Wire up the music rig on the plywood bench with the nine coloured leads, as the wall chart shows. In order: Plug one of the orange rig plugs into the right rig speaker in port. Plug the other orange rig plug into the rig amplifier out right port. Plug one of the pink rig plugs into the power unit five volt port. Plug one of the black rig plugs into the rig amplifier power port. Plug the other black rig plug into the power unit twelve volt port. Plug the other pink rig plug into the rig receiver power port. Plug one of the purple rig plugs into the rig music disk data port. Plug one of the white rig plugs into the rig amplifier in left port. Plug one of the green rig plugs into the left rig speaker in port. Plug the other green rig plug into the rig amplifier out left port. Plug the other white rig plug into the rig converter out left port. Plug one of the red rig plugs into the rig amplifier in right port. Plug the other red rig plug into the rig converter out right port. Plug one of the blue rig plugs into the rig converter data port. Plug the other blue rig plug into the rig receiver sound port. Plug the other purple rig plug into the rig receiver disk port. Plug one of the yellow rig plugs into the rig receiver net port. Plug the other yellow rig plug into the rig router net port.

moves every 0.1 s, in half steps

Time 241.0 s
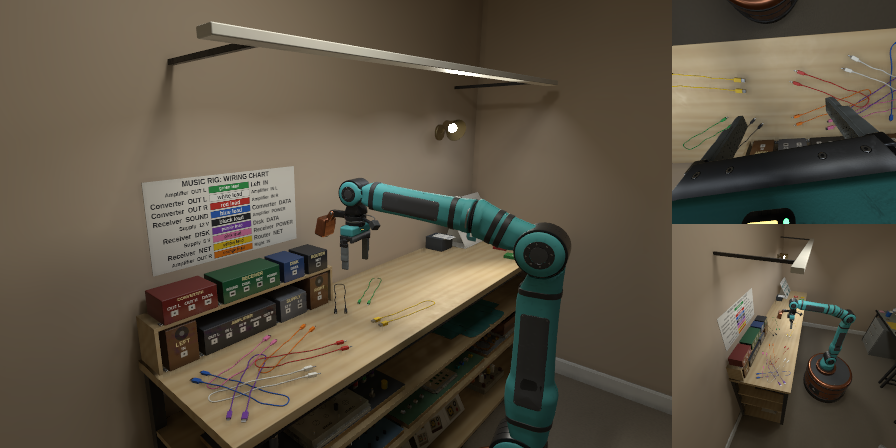C514 R512616578500600500443500418110

R502498499
R501502497500498500500
R499508498500494500500
R494530496500484500500
R488558497500468500460
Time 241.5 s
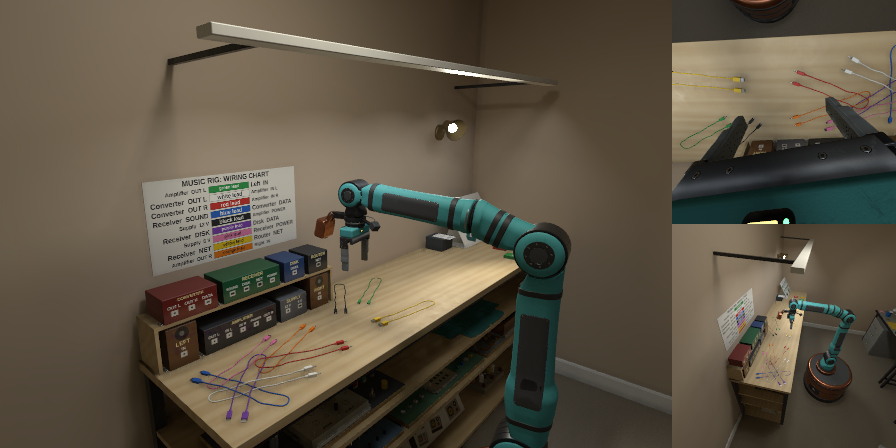C514 R512618578500600500446500416110

R478594494500448500460
R471624493500432500460
R466646493500420500460
R464658492501416502469
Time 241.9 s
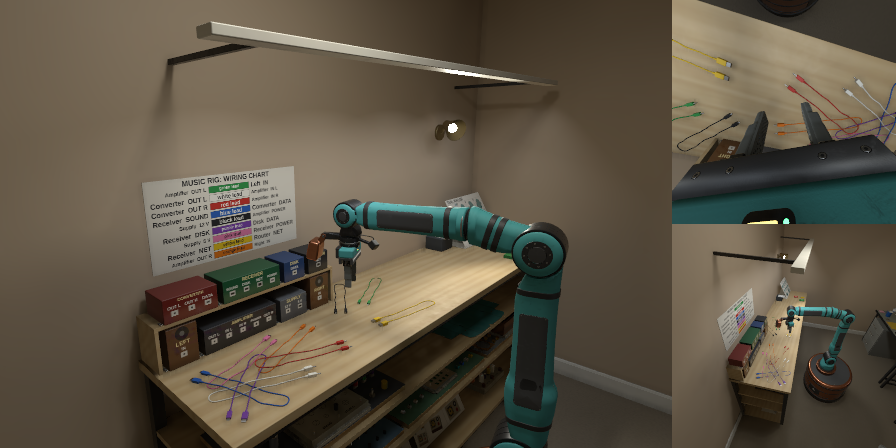C514 R507636577501600500478500403037

R464664492501414502500
R466664491501416502500
R470652491500426500500
R475630493498440501500
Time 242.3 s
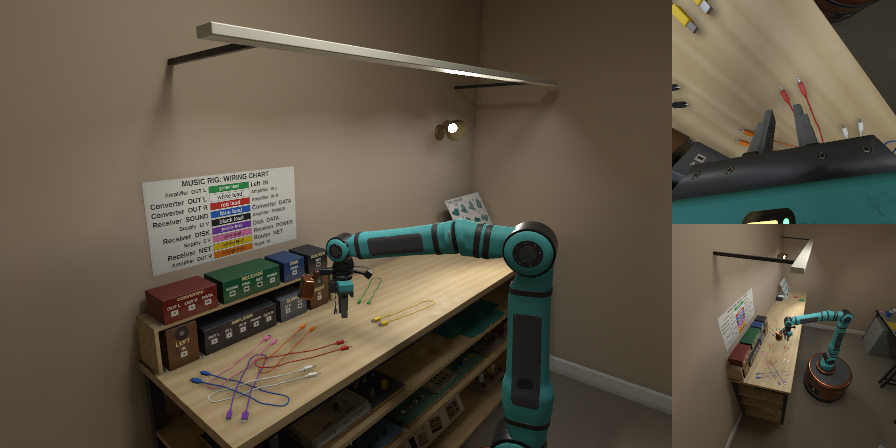C514 R501664576500600500525500403026

R482598495498460501500
R492562497499476503500
R497534497
R499514498
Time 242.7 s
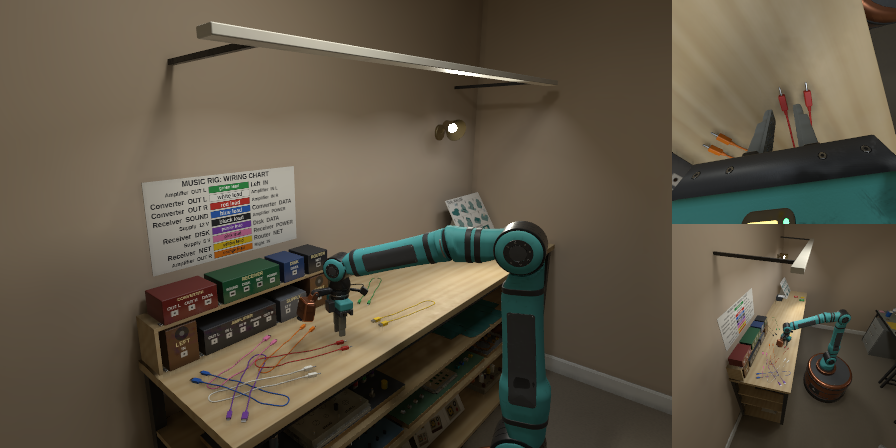C514 R499677575500600500543500410026

R500506500
hold
hold
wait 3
R504496498
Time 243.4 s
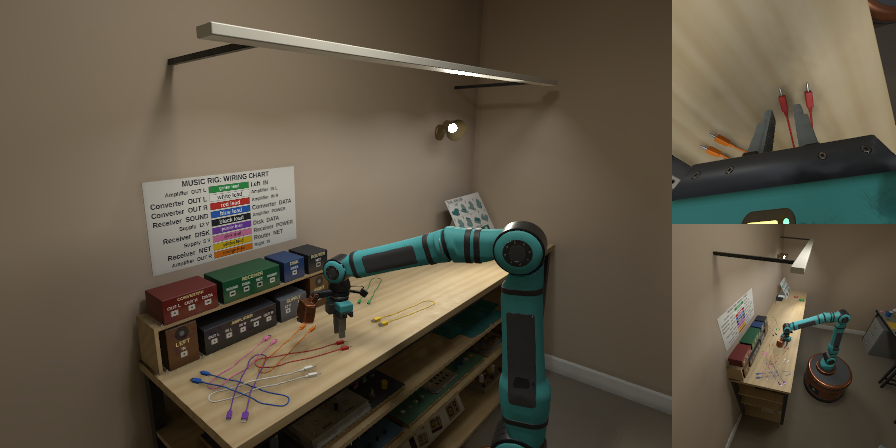C514 R499678575500600500543500410026

hold
R504496498
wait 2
R502502499
R502508499
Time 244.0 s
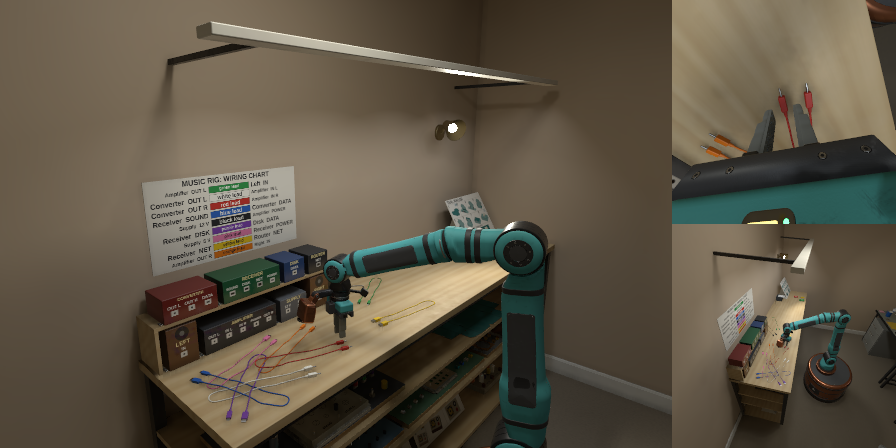C514 R499678575500600500543500410026

R502520499
R503530501502500499500
R503534501
R502532499
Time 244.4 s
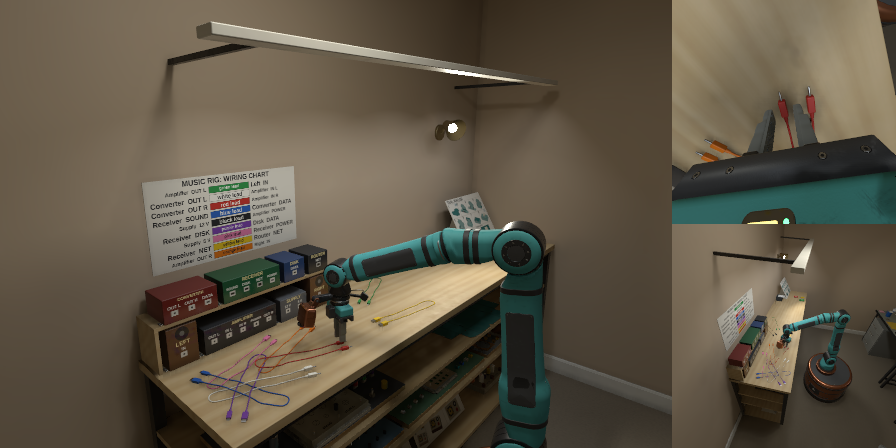C514 R499682576500600500543500410026

R502522499500500500500
R502512499
R500504500
hold
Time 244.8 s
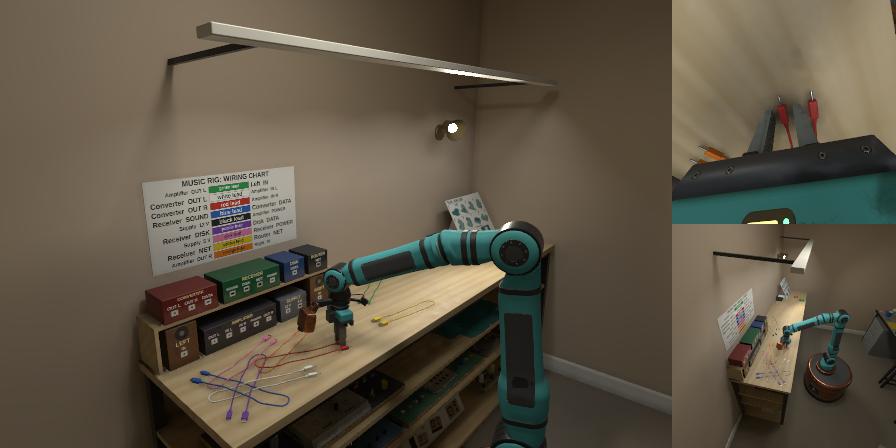C514 R499686575500600500543500410026

R502498499500500500474
R502498499
hold
hold
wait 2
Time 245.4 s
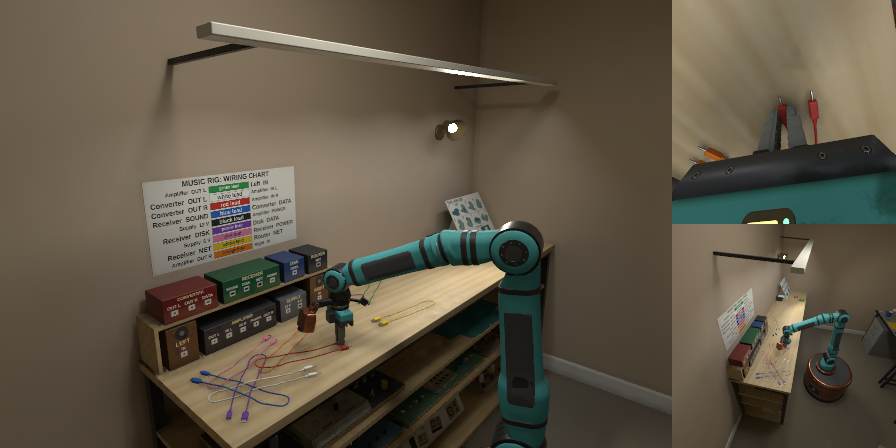C514 R499686575500600500543500410010

R502494499
R502486499
R497468497
R490448491
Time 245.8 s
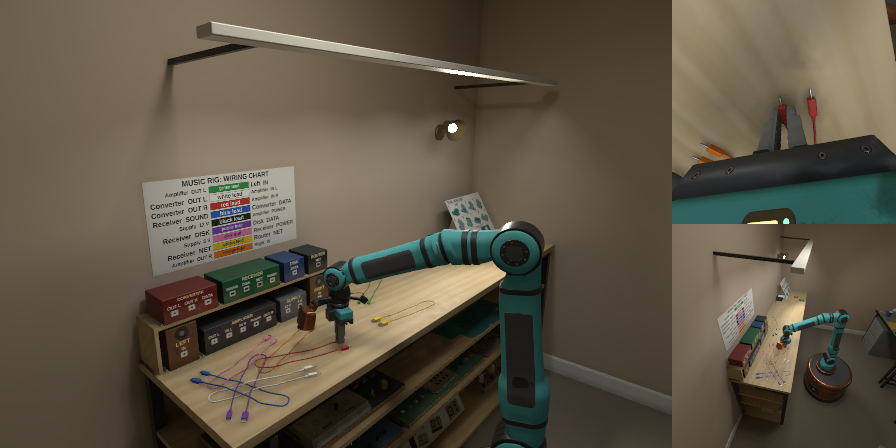C514 R499684575500600500543500410010

R478424483
R467406473500502500500
R452388464500510500500
R440376456500520500500
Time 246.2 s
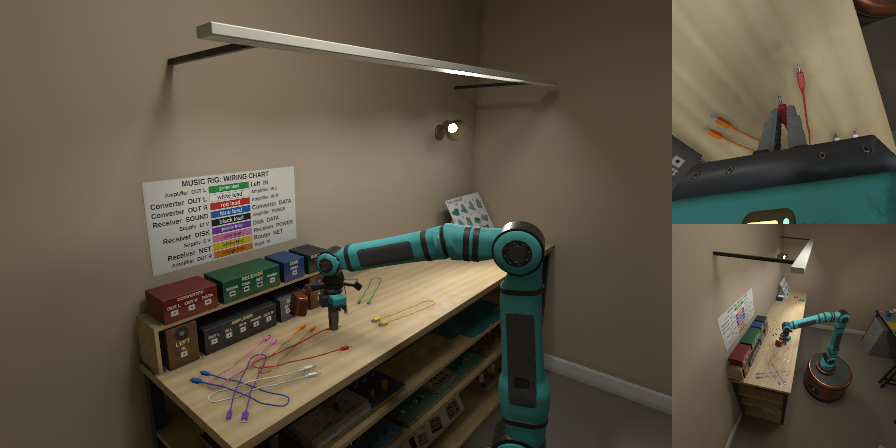C514 R492668571500600501540500409010

R434368452501538502500
R431366451499558503500
R431364451499576509500
R429364452500588515500
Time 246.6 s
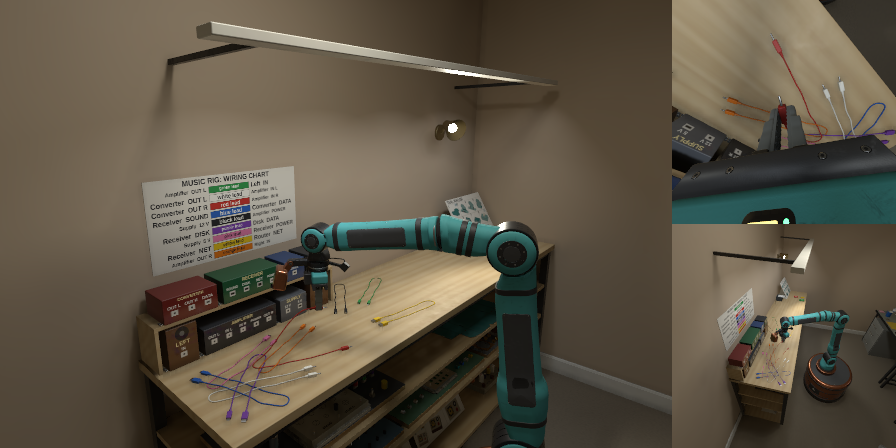C514 R481646563498600501508501400010

R427364451500594526500
R426362454500596535500
R424362454496598545500
R426358460491596554500
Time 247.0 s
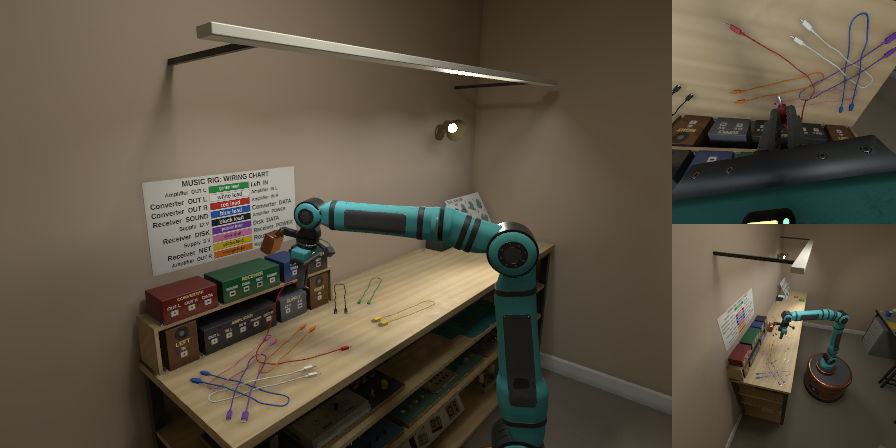C514 R468624556480598506455497411010

R436352467483594562500
R447346477479592568500
R460340489472588571500
R472336497466586573500
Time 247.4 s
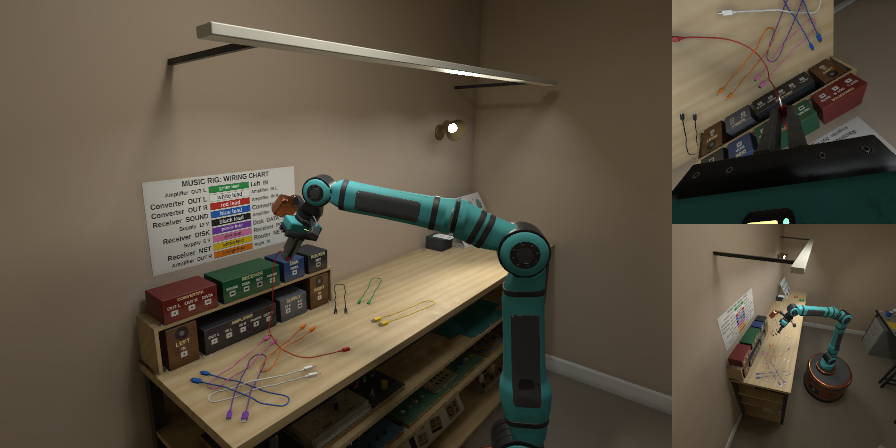C514 R459599552451586514423464447010

R482330503459580572500
R485330506453576568500
R488328507449570563500
R491332508446564556500
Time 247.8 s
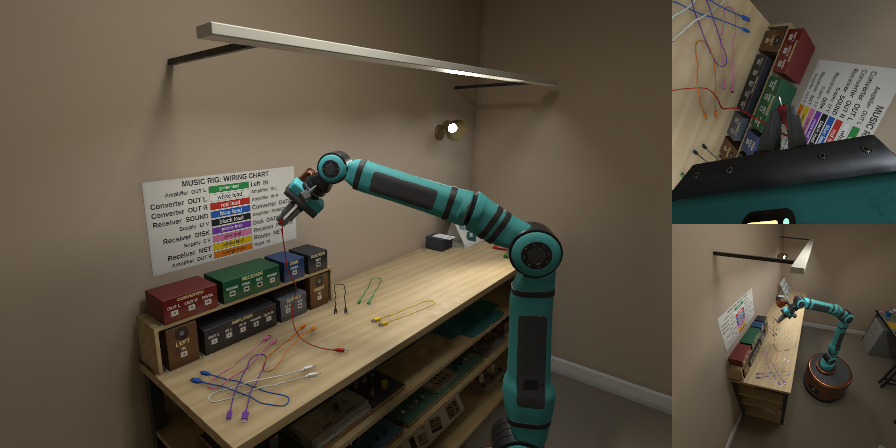C514 R456571553429567520431428495010

R492332508450552546500
R496334506458540533500
R496338506470526522500
R496346506483514512500
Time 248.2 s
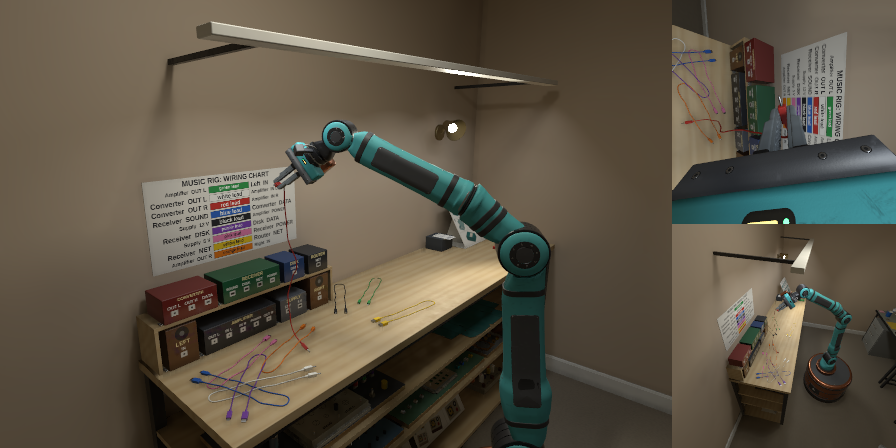C514 R455544554422558523447419526010

R498366505492506506500
R499390503
R501424502
R503452501
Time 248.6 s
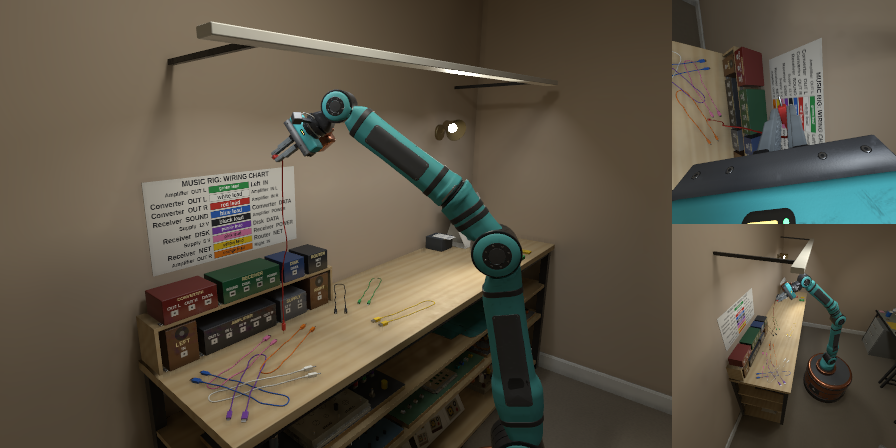C514 R454527555421558523449419529010

hold
hold
R503496501
hold
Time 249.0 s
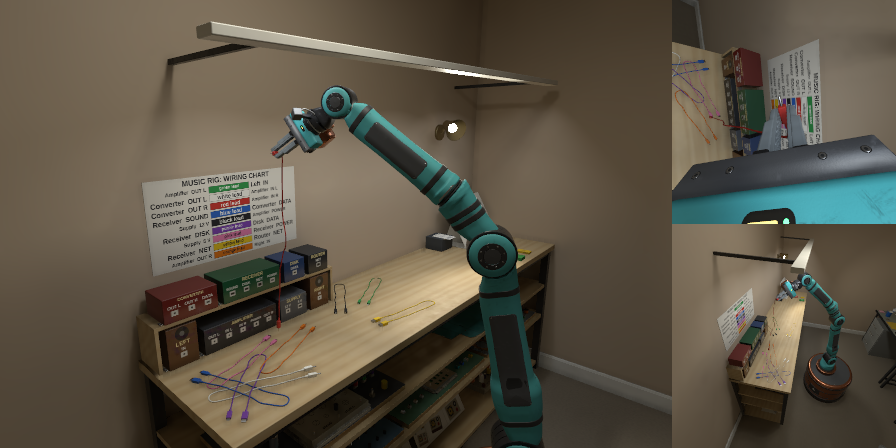C514 R454525555421557523449419529010

hold
hold
hold
hold
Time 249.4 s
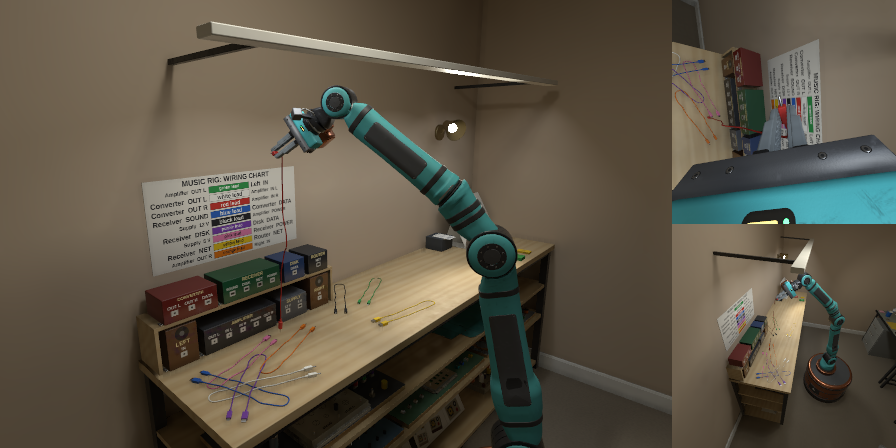C514 R454525555421557523449419529010

hold
R504498500
hold
hold
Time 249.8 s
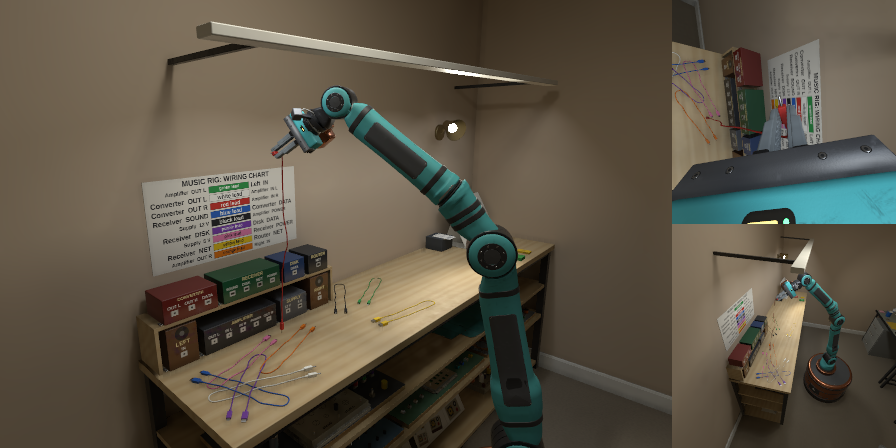C514 R454526555421557523449419529010

hold
hold
hold
hold
